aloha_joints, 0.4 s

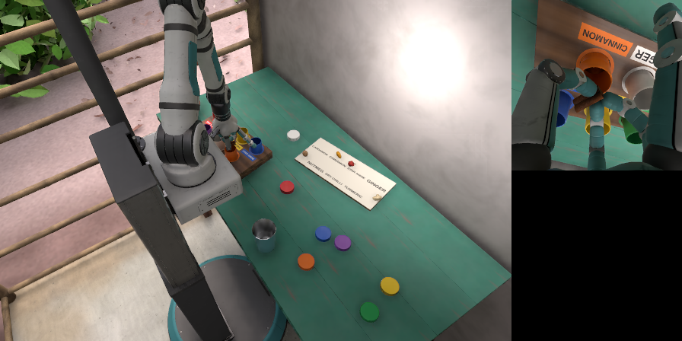R joints -50 33 135 0 12 -16, 283 270 109, 0 0 -100, 39 92 0, 12, tips 0 -14 133, 91 -29 145, 8 11 133, -8 12 133, -99 -32 141. Torso joints 890. Base. Camera -66 -694 1123, 28 59 -76, 86 -51 -9
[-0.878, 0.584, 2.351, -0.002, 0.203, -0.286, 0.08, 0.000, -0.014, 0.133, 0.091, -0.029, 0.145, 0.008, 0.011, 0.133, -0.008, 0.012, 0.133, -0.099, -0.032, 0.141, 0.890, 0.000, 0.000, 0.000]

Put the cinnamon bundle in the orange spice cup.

[-0.878, 0.639, 2.331, -0.004, 0.171, -0.284, 0.10, 0.000, -0.016, 0.133, 0.090, -0.029, 0.145, 0.009, 0.013, 0.132, -0.009, 0.014, 0.132, -0.099, -0.032, 0.141, 0.890, 0.000, 0.000, 0.000]
